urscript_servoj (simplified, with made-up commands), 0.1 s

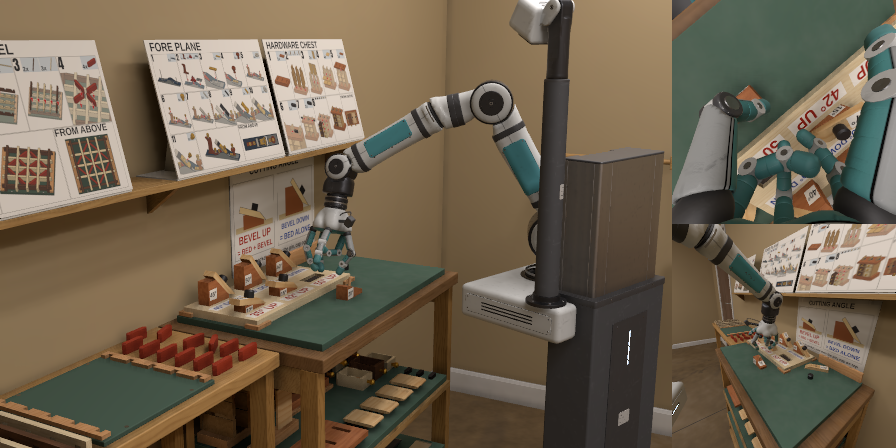R joints -38 20 101 21 55 7, 452 398 915, -9 30 -95, 94 33 1, 43, tips 0 -39 147, 109 -35 131, 14 20 147, -15 20 147, 20 6 93. Torso joints 541. Base. Camera -1106 1687 1473, 74 -63 -22, -65 -76 0
servoj([-0.6598, 0.3461, 1.7563, 0.3651, 0.9583, 0.1228])
rq_move(185)
set_thumb([0.000, -0.039, 0.147])
set_index([0.109, -0.035, 0.131])
set_middle([0.014, 0.020, 0.147])
set_ring([-0.015, 0.020, 0.147])
set_little([0.020, 0.006, 0.093])
set_torso([0.541])
set_base([0.000, 0.000, 0.0000])

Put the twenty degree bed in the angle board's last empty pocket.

servoj([-0.6310, 0.2788, 1.8627, 0.3896, 0.9433, 0.0572])
rq_move(186)
set_thumb([0.000, -0.039, 0.146])
set_index([0.111, -0.036, 0.129])
set_middle([0.015, 0.020, 0.147])
set_ring([-0.014, 0.020, 0.147])
set_base([0.000, 0.000, -0.0003])
